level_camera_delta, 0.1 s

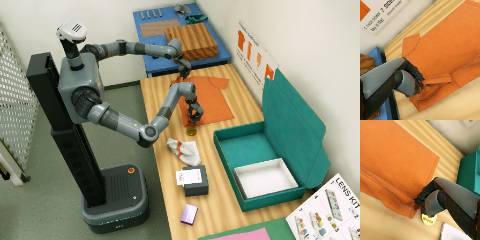R -7 1163 1239, -43 90 -5, 90 43 7, 0, tips 16 47 120, 24 53 124, 6 56 124, -13 50 121. L -54 1118 1586, -34 94 -8, -91 -35 -22, 0, tips 16 -44 121, 24 -56 124, 6 -55 124, -13 -51 121. Base. Camera 1214, -4 69 72, 100 6 0

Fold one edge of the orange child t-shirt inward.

R506504501500507504500t504518490i499486493m500492496r500501500 L515515504500498502500t504478489i499517492m500508496r500500500 B500500500
